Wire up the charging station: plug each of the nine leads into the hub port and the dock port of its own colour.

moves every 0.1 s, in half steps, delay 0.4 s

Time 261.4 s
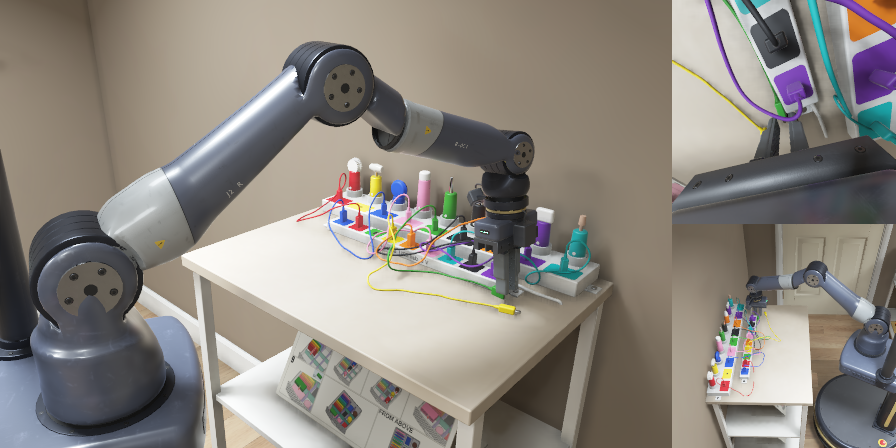C522 R570616463509599490578499563016e495526434

R499500499
hold
hold
R496498498
R493496495
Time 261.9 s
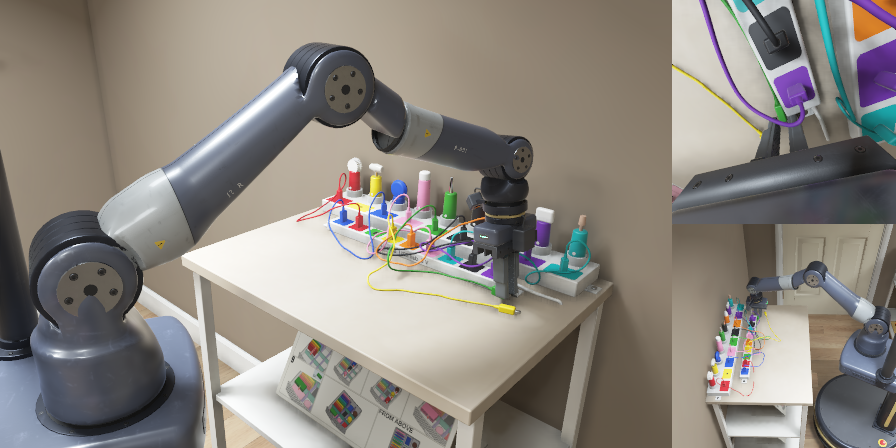C522 R570617463509599490578499563009e496527434

R488496492500498500500
R478496488500490500500
R469496488500482500500
R465498489500480500500
R466498490500482500500
R476498492500488500500
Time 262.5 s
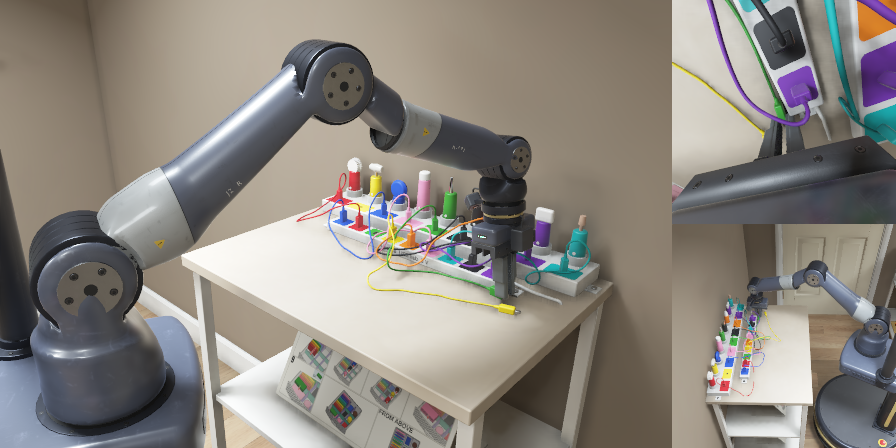C522 R569617462510599490577499564009e494524433

R489498494501496501514
R496500496
hold
hold
R497498500
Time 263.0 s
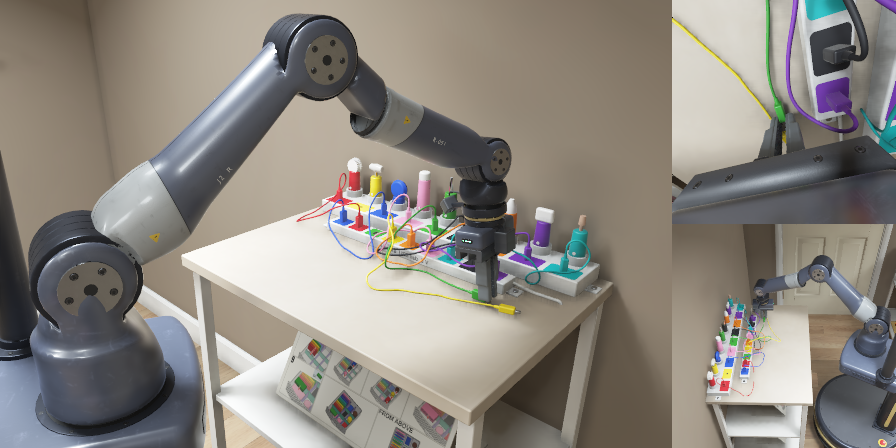C522 R561617460511599491567499574009e490517431

R494498508
R491496517
R494496517
R498494510
R504492507
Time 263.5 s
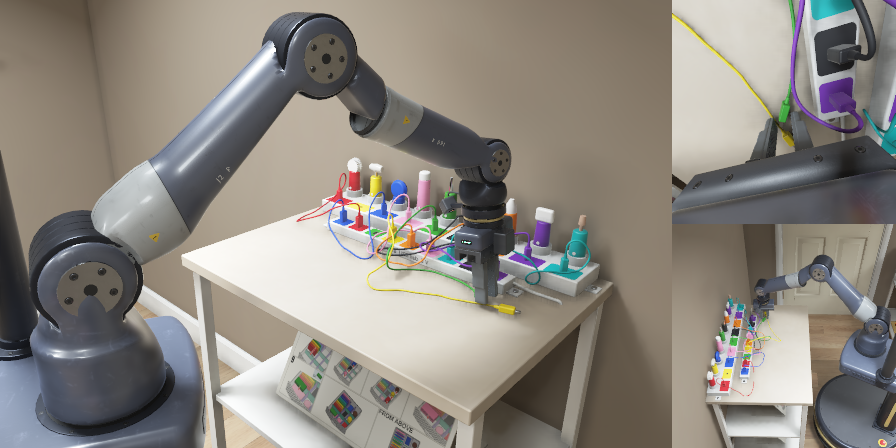C522 R561617460510599492567499574023e490517432

R507492507
R507492507
R505492506499500499500
R501488504493500493500
R494484500486500485500
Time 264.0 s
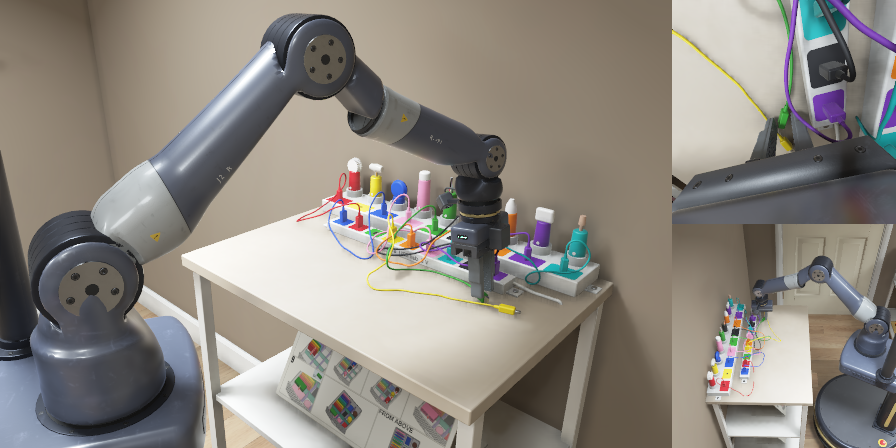C522 R561616463510599492567499574023e490518433

R486482494481500477500
R481482491478500474500
R479484489477500475500
R482486492478500477500
R489492497486498483500
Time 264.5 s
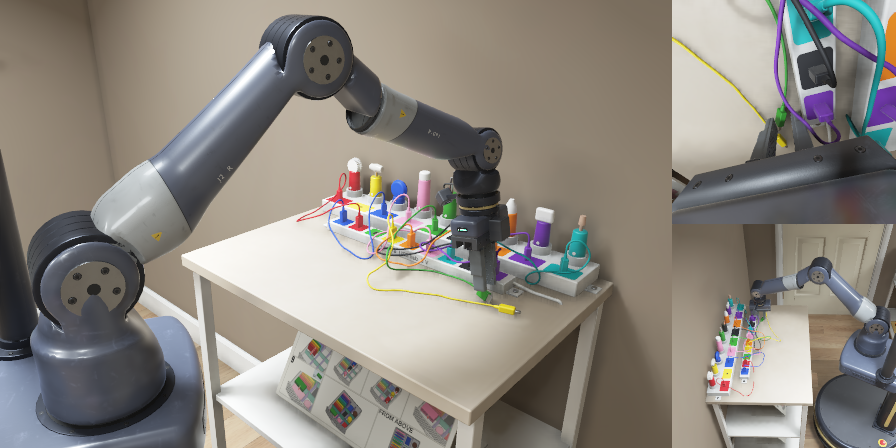C522 R561613465518597485567499574023e486516436

R493496498
R497498497499500499500
hold
hold
hold
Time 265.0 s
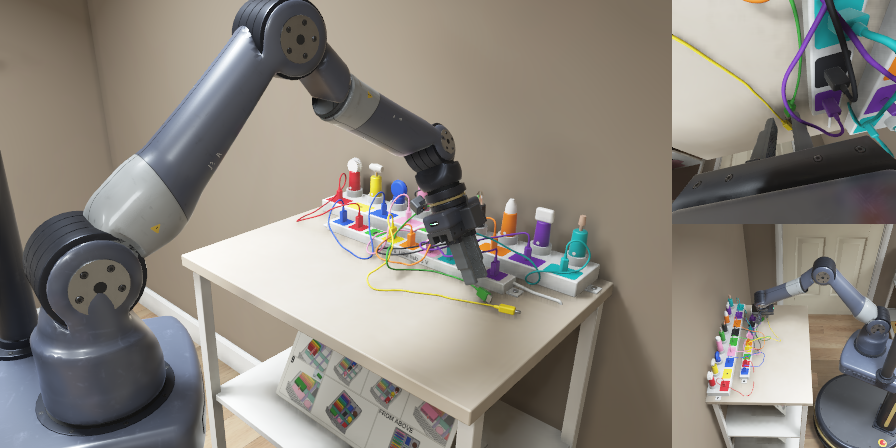C522 R557610463536588469567499575023e480512439

R506502497499510499500
R513506499497522500500
R515510502499526501500
R514512501500524500500
R510520499500514500500
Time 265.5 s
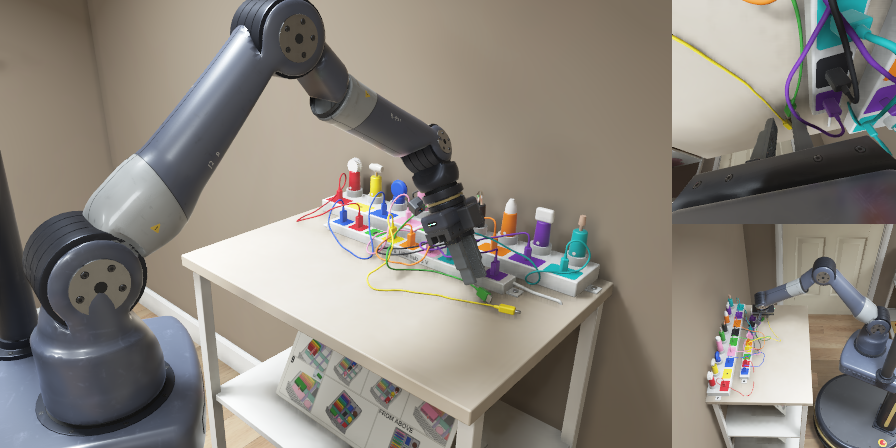C522 R557610463536588467569499573023e481513440

R504526499
R499522499
R499514499
R499508499
hold
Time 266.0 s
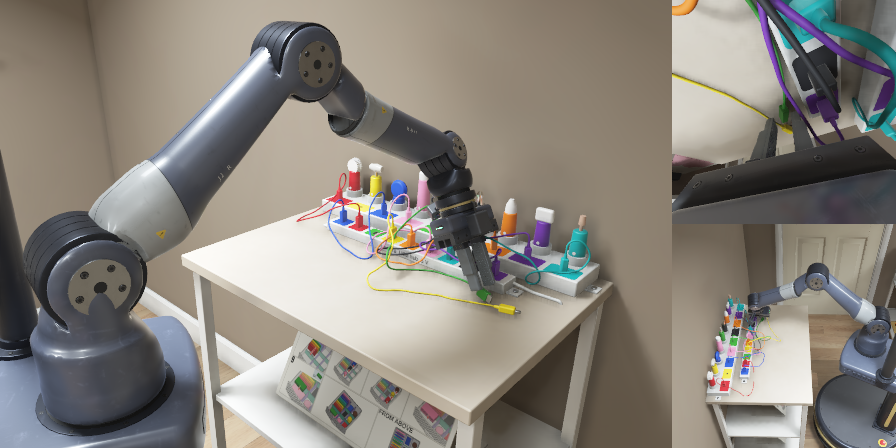C522 R561615464529588461580500561023e486521443

hold
R499496499500500500477
hold
hold
hold
hold
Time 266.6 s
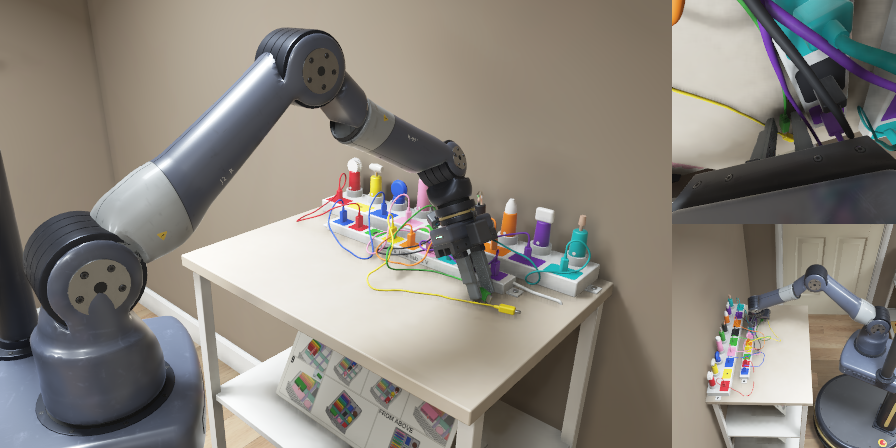C522 R561618464529587461579500561023e486522444

hold
R499498496
R497490494
R495480491
R489466480
R483454467
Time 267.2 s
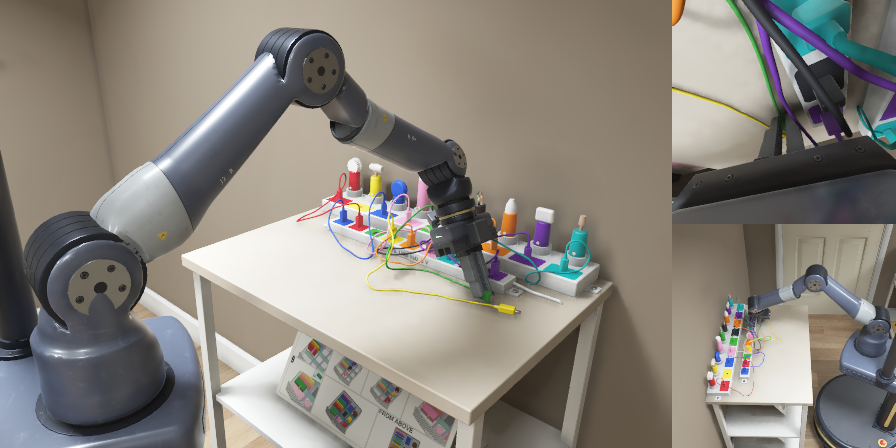C522 R561618464529587461579500561009e486522444

R473442454
R467438446
R467444446
R469456455
R477474469
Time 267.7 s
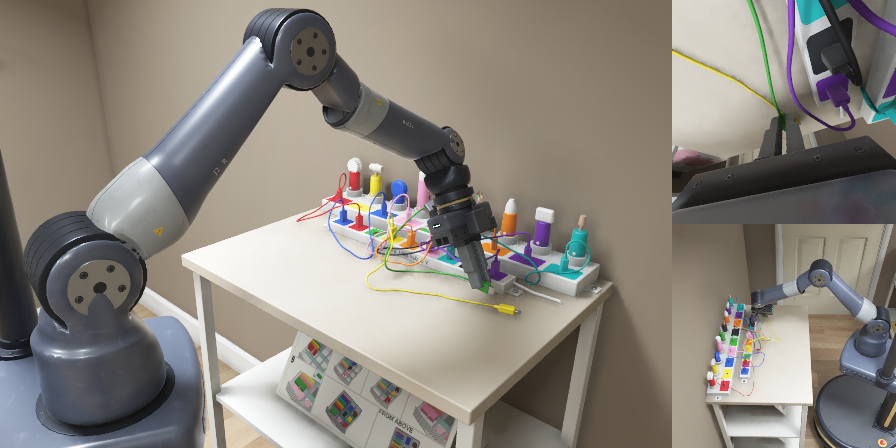C522 R557608457529587461579500561009e481513438

R486488485
R495496494
hold
hold
B498503500
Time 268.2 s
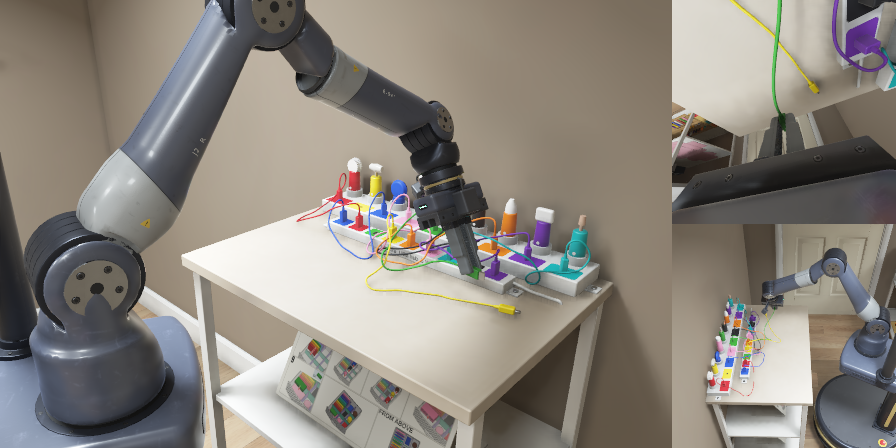C522 R550599448529587461579500561009e474503431

B493512500
B486525500
B480537500
R496498501 B475545501
B472550501
B471552501
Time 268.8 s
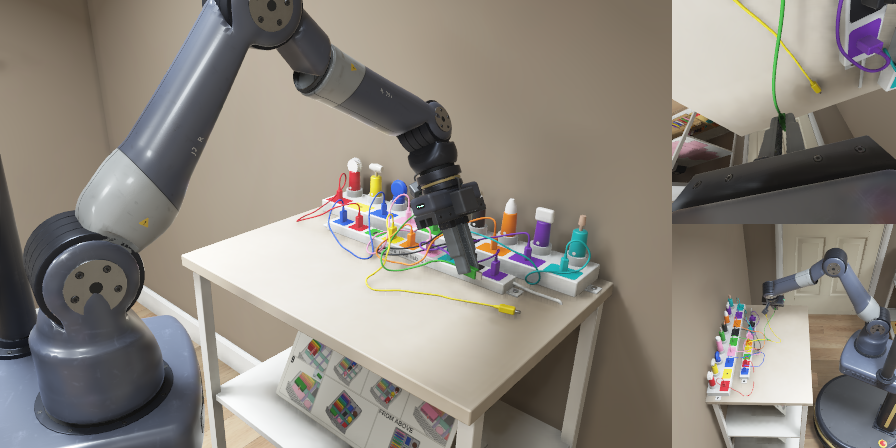C522 R548599450529588461579500561009e470503434

B472550500
B475544500
B480537500
B486525501
B493513501
